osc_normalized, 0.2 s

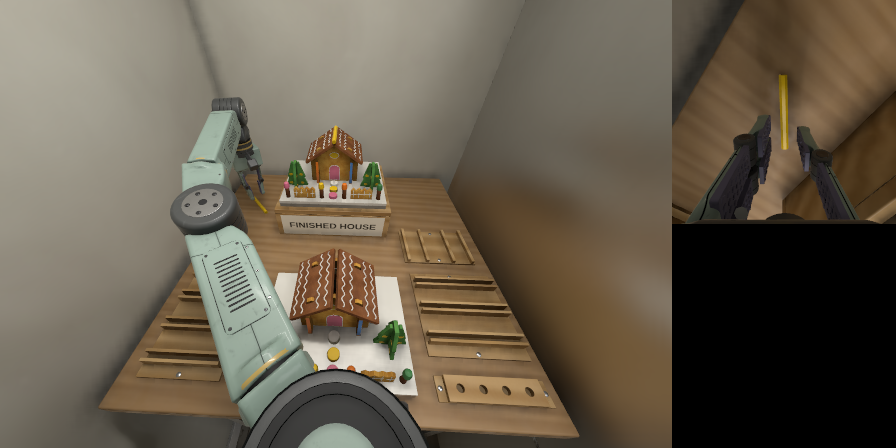R 867 270 70, 0 -2 -100, 58 -82 2, 28. Base. Head 0 43. Camera 239 0 502, 73 0 -68, 0 -100 0

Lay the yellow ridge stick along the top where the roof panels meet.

[0.019, 0.008, -0.114, 0.004, 0.004, 0.013, 0.53, 0.000, 0.000, 0.000, 0.000, 0.000]
